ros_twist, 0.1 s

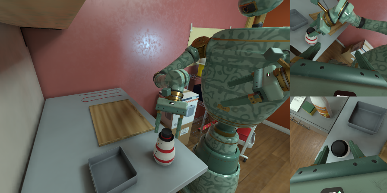R 537 -40 136, 49 30 -82, 52 -86 0, 64. L 372 68 295, 7 -83 -56, -92 -27 29, 110. Base. Camera 845 205 449, -58 -71 -41, -78 62 3

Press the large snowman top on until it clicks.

right_twist: {linear: {x: -0.016, y: -0.012, z: 0.037}, angular: {x: 0.00, y: 0.00, z: 0.00}}
right_gripper: {position: 0.064}
left_twist: {linear: {x: 0.000, y: 0.000, z: 0.000}, angular: {x: 0.00, y: 0.00, z: 0.00}}
left_gripper: {position: 0.110}
cmd_vel: {linear: {x: 0.000, y: 0.000}, angular: {z: 0.00}}
